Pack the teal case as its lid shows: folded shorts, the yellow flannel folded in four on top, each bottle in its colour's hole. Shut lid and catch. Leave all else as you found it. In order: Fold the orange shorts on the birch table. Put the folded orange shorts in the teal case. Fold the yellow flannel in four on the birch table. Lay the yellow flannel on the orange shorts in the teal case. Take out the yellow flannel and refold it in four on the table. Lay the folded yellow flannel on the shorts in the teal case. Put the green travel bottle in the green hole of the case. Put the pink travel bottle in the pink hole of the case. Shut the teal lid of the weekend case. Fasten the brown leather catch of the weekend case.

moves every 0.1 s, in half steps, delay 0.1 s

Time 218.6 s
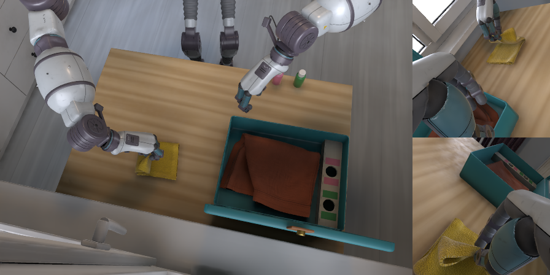C568 R442755334503600500600497499000t521552651i526572655m506570654e369678430 L527724371501600500573500569037t522471653i530413654m506414654e636658456

R529550496499506503500 L528500515e521498528
R520548499499506503500 L521500510
R510532497499506503500t505528487 L513496504
R505524502 L507502505
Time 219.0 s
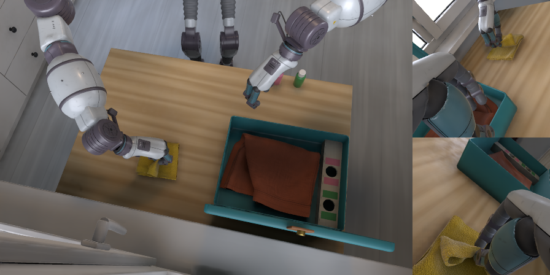C568 R447763334501600500600499494000t520552651i526572655m506570654e373681428 L533723373501600500573500569037t522471653i530413654m506414654e640658462

hold
hold
hold
R503500501
R506500499
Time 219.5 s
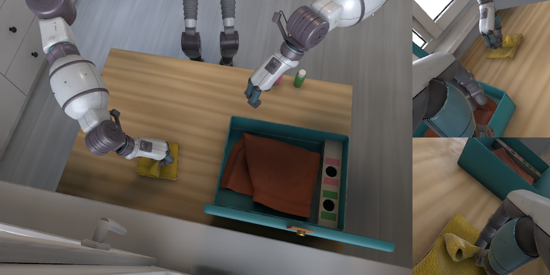C568 R448766334500600500600500494000t520552651i526572655m506570654e374683428 L533724374501600500573499569037t522471653i530413654m506414654e641659462

R511500499
R515500499
R513500500
R511500499
